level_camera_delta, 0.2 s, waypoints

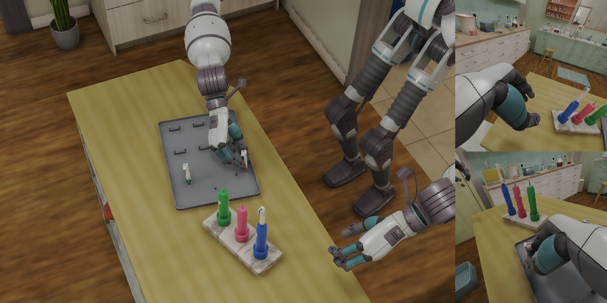R 28 1484 1191, 57 77 -30, -46 0 -89, 0, tips 22 45 153, 24 72 154, 9 54 85. L 256 1308 798, -57 74 35, 53 0 85, 39, tips 22 -28 153, 29 -87 155, 6 -88 155. Camera 1537, -1 77 64, 100 1 0

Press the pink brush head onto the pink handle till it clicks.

R500464493500507500500t501509497i502491497m500500497 L500500500500500500501t500500500m500501500
